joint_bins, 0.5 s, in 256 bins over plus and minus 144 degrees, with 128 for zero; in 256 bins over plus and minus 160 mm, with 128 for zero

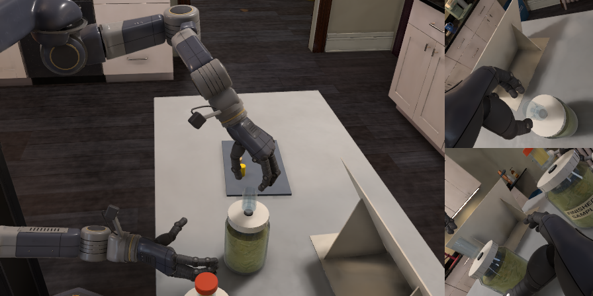R joints 32 -9 -61 83 53 20 30, 503 41 137, 64 77 -4, 77 -64 0, 96, tips 15 -26 115, 21 120 115, 4 121 116, -13 120 113, -28 114 95. L joints 39 94 -92 90 67 -61 48, 587 138 266, 0 1 -100, -99 17 0, 45, tips 15 -16 124, 24 -76 125, 7 -77 125, -10 -40 63, -21 -39 58. Torso joints 646. Base. Camera 766 -584 856, -27 78 -57, 94 34 2

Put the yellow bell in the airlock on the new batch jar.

128 128 128 128 128 128 128 255 128 128 128 128 128 128 128 128 128 128 128 128 128 128 128 128 128 129 128 129 127 128 117 128 128 128 127 128 129 128 128 128 128 128 130 128 128 129 128 128 128 128
